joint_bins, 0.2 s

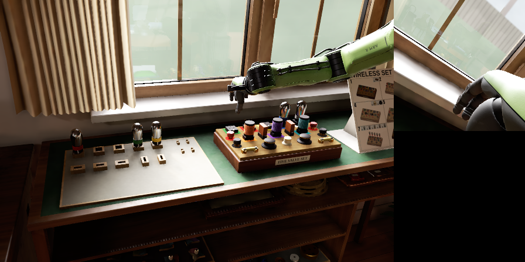R joints -7 59 105 -108 100, 347 -596 171, -6 -39 -92, -13 -91 39, 46, tips 15 16 124, 24 77 125, 6 78 126, -10 40 66. Torso joints 738. Base. Camera 806 388 569, -28 -86 -43, -95 30 3

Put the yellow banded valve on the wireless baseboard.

128 128 128 128 128 123 128 128 128 128 128 128 128 128 128 128 128 128 128 178 128 128
